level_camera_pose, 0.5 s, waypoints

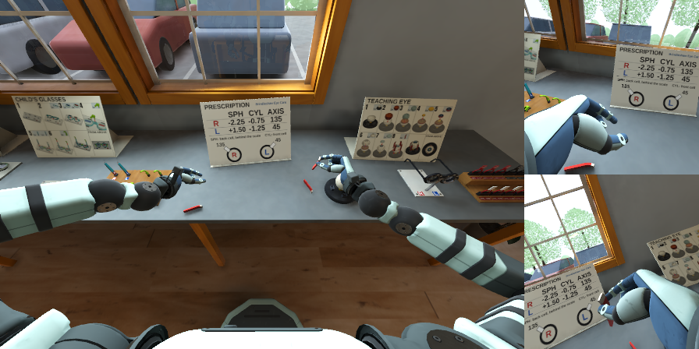R 197 410 417, -78 29 55, 53 -15 83, 3, tips 11 29 105, 13 51 105, 6 37 54, -8 36 48. L -211 460 388, 68 63 38, 55 -10 -83, 12, tips 12 -22 104, 13 -57 106, 6 -37 62, -8 -34 55. Base. Head 0 49. Camera 647, 0 75 66, 100 0 0
R549603354422529555553485583003t500500500i500500500m500500500r500500500 L447615347568563538555490417012t500500500i500500500m500500500r500500500 B500500500 E500500

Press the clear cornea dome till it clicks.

R562613352445535576580493560000t501507498i501494498 L434624341552569551571500429012t500501500i500499500 B500499500
